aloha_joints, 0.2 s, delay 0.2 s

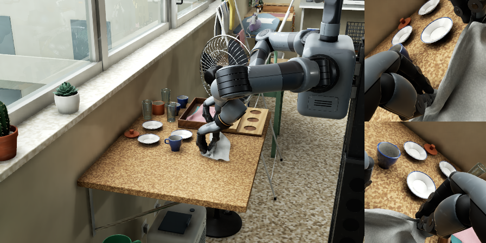R joints 67 59 -92 134 26 -71 102, 469 -40 78, -1 7 -100, 100 6 -1, 0, tips 16 41 124, 24 52 125, 6 52 125, -13 48 121. L joints 79 63 -98 124 -146 57 -85, 450 89 22, 1 -5 -100, -99 12 -2, 0, tips 17 -45 120, 24 -58 124, 6 -55 124, -13 -52 121. Torso joints 736. Base. Camera 92 1618 794, 27 -88 -39, -96 -29 0
[1.377, 1.107, -1.718, 2.172, -2.548, 0.988, -1.478, 0.00, 0.017, -0.045, 0.120, 0.024, -0.058, 0.124, 0.006, -0.055, 0.124, -0.013, -0.052, 0.121, 1.163, 1.037, -1.607, 2.330, 0.450, -1.245, 1.787, 0.00, 0.016, 0.041, 0.124, 0.024, 0.052, 0.125, 0.006, 0.052, 0.125, -0.013, 0.048, 0.121, 0.736, 0.000, 0.000, 0.000]

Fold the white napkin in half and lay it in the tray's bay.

[1.405, 1.133, -1.707, 2.193, -2.507, 0.993, -1.498, 0.00, 0.021, -0.067, 0.109, 0.023, -0.040, 0.116, 0.006, -0.047, 0.120, -0.013, -0.052, 0.121, 1.163, 1.036, -1.607, 2.330, 0.449, -1.245, 1.788, 0.00, 0.022, 0.075, 0.106, 0.022, 0.031, 0.116, 0.006, 0.041, 0.119, -0.013, 0.048, 0.121, 0.736, 0.000, 0.000, 0.000]
